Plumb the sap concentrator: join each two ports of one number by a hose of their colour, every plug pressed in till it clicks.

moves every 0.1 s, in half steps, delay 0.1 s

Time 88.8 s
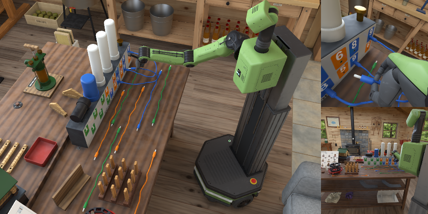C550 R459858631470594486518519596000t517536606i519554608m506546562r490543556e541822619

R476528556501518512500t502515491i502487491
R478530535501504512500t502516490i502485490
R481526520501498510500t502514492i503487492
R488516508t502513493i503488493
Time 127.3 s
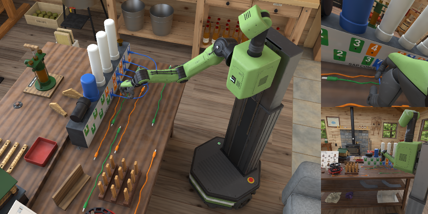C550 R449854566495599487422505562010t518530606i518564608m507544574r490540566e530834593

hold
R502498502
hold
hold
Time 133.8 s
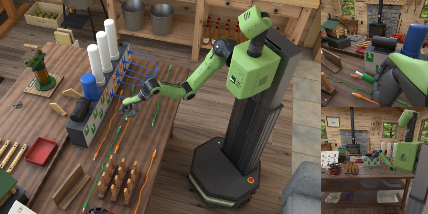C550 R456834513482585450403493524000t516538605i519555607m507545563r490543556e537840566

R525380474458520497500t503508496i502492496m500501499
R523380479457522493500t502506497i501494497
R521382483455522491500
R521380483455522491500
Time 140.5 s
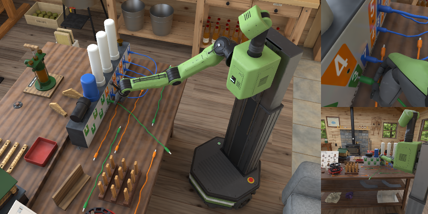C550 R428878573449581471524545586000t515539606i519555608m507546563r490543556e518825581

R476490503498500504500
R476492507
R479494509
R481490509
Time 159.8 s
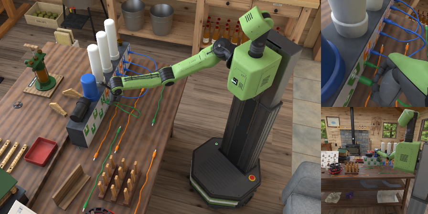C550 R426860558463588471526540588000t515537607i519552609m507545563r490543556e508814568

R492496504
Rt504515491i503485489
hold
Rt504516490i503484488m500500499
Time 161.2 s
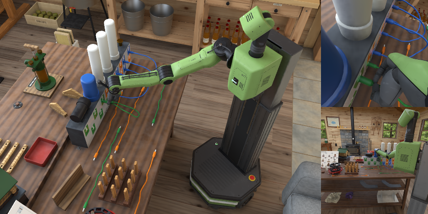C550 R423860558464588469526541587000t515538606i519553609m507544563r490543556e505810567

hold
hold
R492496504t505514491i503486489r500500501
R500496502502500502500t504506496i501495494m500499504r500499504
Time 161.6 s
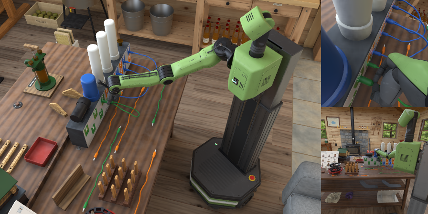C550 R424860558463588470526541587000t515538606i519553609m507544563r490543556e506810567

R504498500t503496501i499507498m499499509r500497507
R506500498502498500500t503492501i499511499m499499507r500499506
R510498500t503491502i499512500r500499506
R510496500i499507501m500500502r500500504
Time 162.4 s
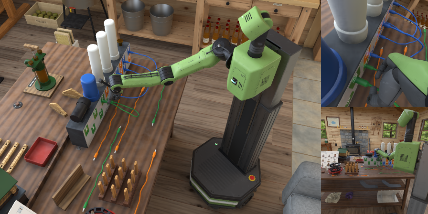C550 R426856559464589472526538589010t518529606i518565608m506543573r490541566e507813569

R502440456498472504500
R490452446500458510500
R486470443501450516500
R486480445501450520500
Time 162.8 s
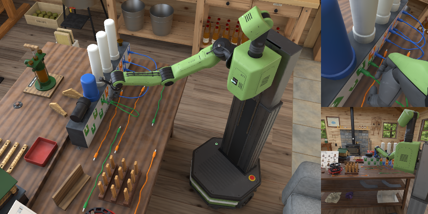C550 R426845550468587464504539592010t518529606i518564608m506543574r490541566e508813568

R488490447503450522500
R490494450505450522500
R494500450507450522500
R498506450507452522500
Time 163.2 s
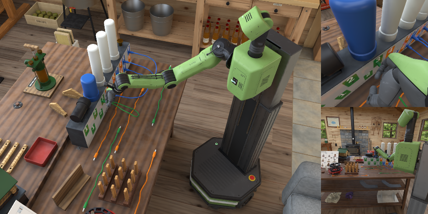C550 R424843539469584455466534588010t518529606i518564608m506543574r490541566e511818568

R502512450509452522500
R504516450511452525500
R506520450511454525500
R510526450513454523500
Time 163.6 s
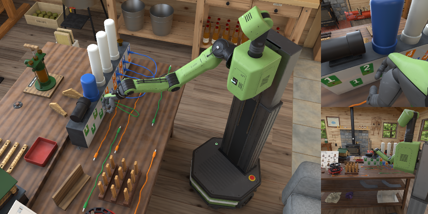C550 R425845529472583451434520572010t518529606i518564608m506543574r490541566e516825568

R516534451515454523500
R520542449515454523500
R528554447515454523500
R534562449517454521500
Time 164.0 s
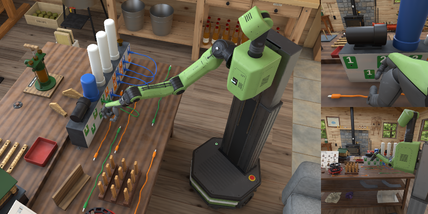C550 R429854517475584451410499544010t518529606i518564608m506543574r490541566e525834569

R540572452517458517500
R540576458515466513500
R535570468512476505500
R527560479508486498500
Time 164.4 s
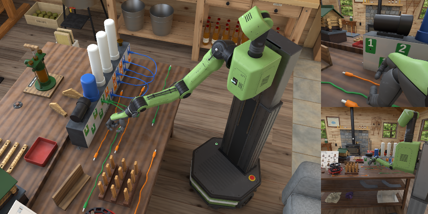C550 R437869509479587455403487519010t518529606i518564608m506543574r490541566e533840567

R519548489504494494500
R512538493502498494500
R506522496500500496500
hold
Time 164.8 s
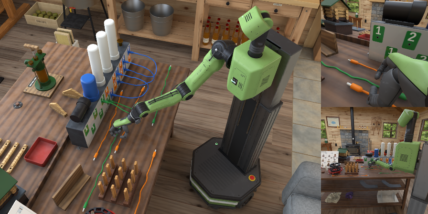C550 R440877508483588456402490516010t518529606i518564608m506543574r490541566e534841566

hold
hold
R495516478498500494500
R492532460496502490500
R492540458497502488500
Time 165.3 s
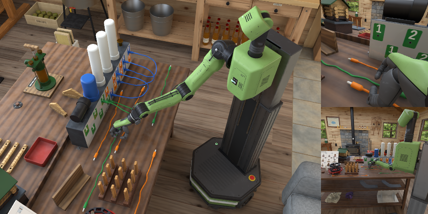C550 R439878507485588456402491517010t518529606i518564608m506543574r490541566e534840564

R497538474498502490500
R499532488500502492500
R500526496500502494500
R498514500
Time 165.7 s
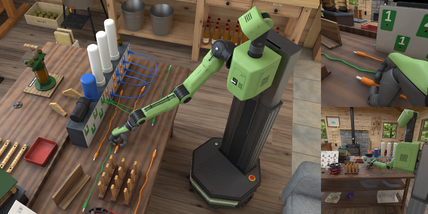C550 R439886500491589455402499518010t518529606i518564608m506543574r490541566e530837556

R500508500
hold
Rr500500501
hold
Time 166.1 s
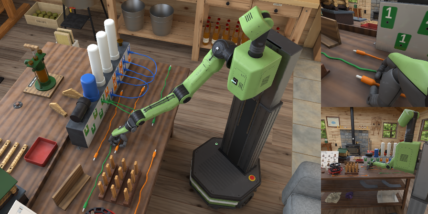C550 R438887500491589455402500518009t518529606i518564608m506543574r490540566e530836556

hold
Rr500500501
hold
hold
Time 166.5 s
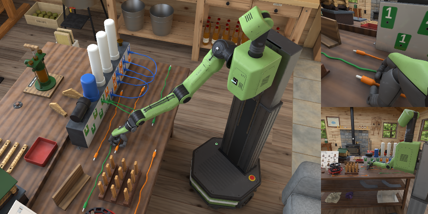C550 R438887500491589455402500518009t518529606i518564608m506543574r490540566e530836556

Ri499501500
Rt500505500i500496500
Rr500500499
hold
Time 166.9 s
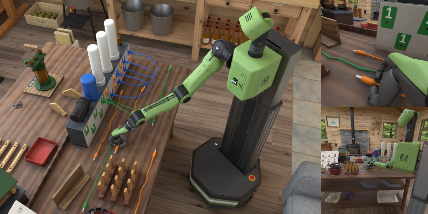C550 R438887500491589455402500518007t518531606i518563608m506543574r490540566e530836556

Ri501495500
Rt500502500i501495500
Ri501495500r500500501
Rt500502500i501494499
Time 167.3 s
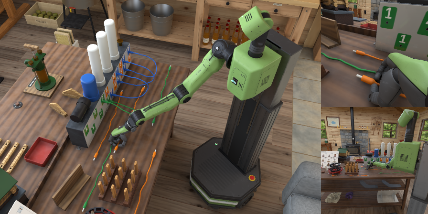C550 R438887500491589455402500518002t518535606i518560609m506543574r490540565e530836556

Rt500502500
Rt500498500i500498499
Rt500505497i501492496m500500499r500501498
Rt501511493i502487492m500500497r500500497
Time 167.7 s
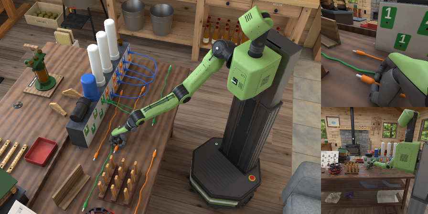C550 R438887500491589455402500518000t518535607i519558609m506543574r490540566e530836556

Rt502515491i503484490
R510502492m500500497r500500497
R525486471496496502500m500500497r500500497
R538462448490492506500i503487493m500500497
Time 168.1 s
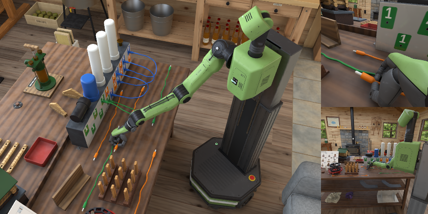C550 R438887500492589455402500518000t518538604i519555606m506543571r490540563e530836556

R549436432486490509500t501512494m500500497r500500497
R553414428481490511500t501508497i502491496m500500497
R555402434479490513500t500505498i501494497m500500497r500501497
R551394442477492515500t501507497i502492496m500500497r500501497
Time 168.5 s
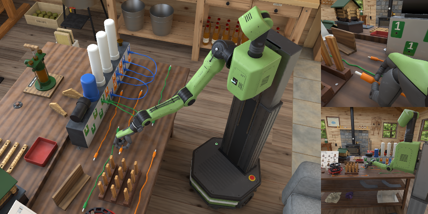C550 R449872486489582444401495511000t518538605i520555607m506543566r490540559e539841554

R546388452477494513500t501509495i501490494
R542384460476498509500t501511494i501488493m500501498r500501498
R540380466474502503500t501513493i501487492r500501499
R535378474474504497500t502514492i503486491r500502499
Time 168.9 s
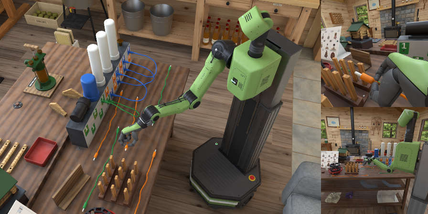C550 R457849477485571431401489510000t518538605i520554607m506544564r490542556e544843550

R531374479474506493500m500501499
R529374485474508489500t501509495i501490494
R529374489475508487500t501506498i501493497
R526374493475508485500
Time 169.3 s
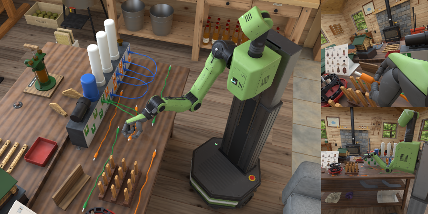C550 R463826473485560422401495516000t518538605i519554607m506545563r490543555e543841546

R524372495475510485500t501506497
R522372499475510483500t501507497
R520372501475510483500
R518372505475510485500
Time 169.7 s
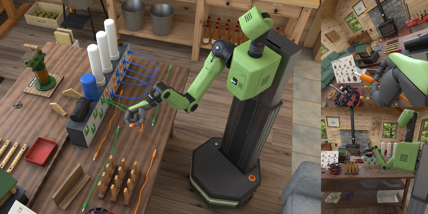C550 R468796472484545412403511523000t518538606i519554608m506545562r490543555e534830535

R518372507475510485500
R518372509475510485500
R516372509475510487500
R516372509474510489500
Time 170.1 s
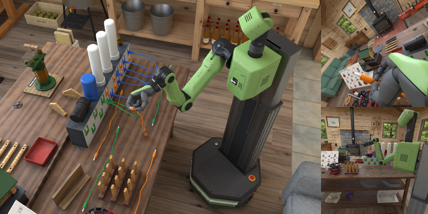C550 R471773473482532407407524527000t518538606i519554608m506545562r490543555e527820529

R516372511474510491500
R513374513476508495500
R513376515478506503500
R511380515479504511500
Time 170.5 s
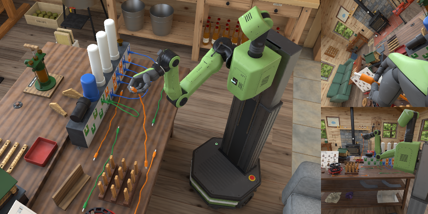C550 R474746476477517404410535527000t518538606i519554608m506545562r490543555e520802522

R509396512483502513500i501492495
R508418510487502513500
R504454506t501509495i502491494
Rt501511494i502489493
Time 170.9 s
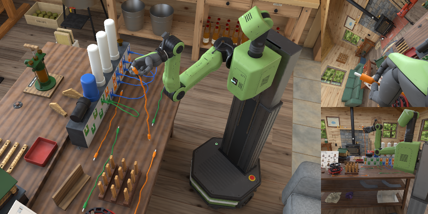C550 R476724478474503403408531525000t517538606i519554608m506545562r490543555e516789520

Rt502512493i503488492
Rt502514492i502486491
Rt502515491i502485490
hold
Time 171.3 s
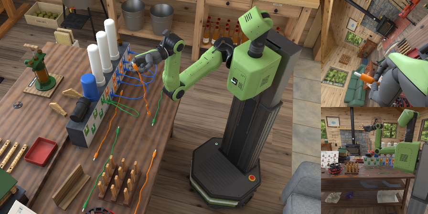C550 R476722478474502403408530525000t518538606i519554608m506545562r490543555e516788520

hold
B500500497
B500500486
B500500468
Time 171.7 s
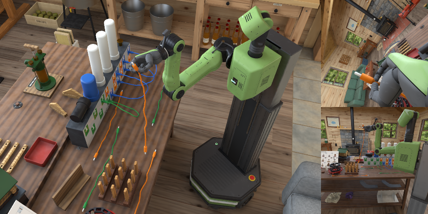C550 R476722479474502403408530525000t518538606i519554608m506545562r490543555e516788520

R500500504 B500500450
Rt502512494i503488493 B500500438
Rt501507497i502492496 B500500432
R500498502i502493496 B500500432
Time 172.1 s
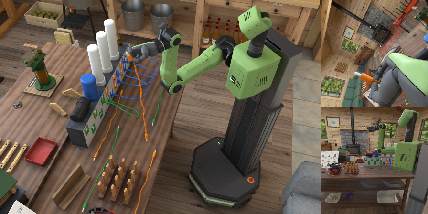C550 R467722501460502408413530539000t517538606i519554608m506545562r490543555e512788538

B500500439
B500500452
R502500498 B500500470
R501500496
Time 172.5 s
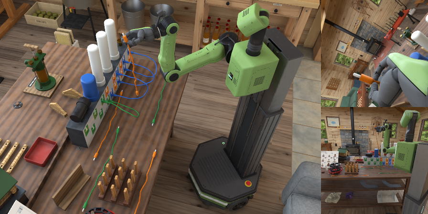C550 R461722525447502415420530551000t518538606i521554608m506545562r490543555e511788552

R500500494
hold
R499500498
hold
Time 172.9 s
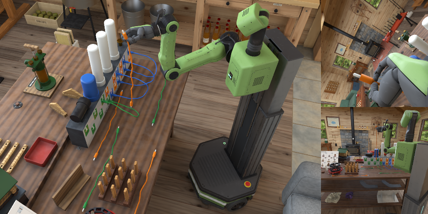C550 R461722527445502416421530553000t518538606i521554608m506545562r490543555e512788554

hold
hold
hold
hold
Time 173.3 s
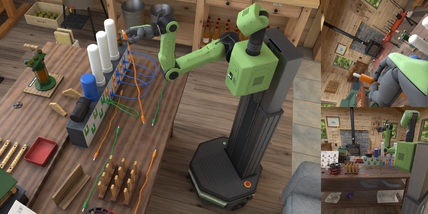C550 R461722527445502416421530553000t518538606i521554608m506545562r490543555e512788554

hold
hold
hold
hold
